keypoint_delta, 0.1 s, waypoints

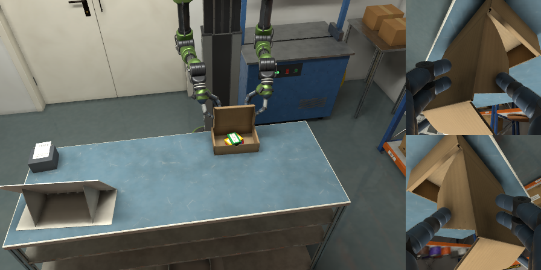R 34 1068 1292, 52 85 -13, 45 -14 88, 52, tips 0 -35 145, 12 34 147, -12 34 147. L 232 1066 1308, -49 85 -21, 58 14 -80, 52, tips 0 36 145, 12 -34 146, -12 -34 146. Base. Camera 2055, -2 69 72, 100 3 0

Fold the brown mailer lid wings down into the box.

R502502465501512540497495527t500501500i500500500m500500500 L504504465492511538498494527t500499500i500500500m500499500 B499500500
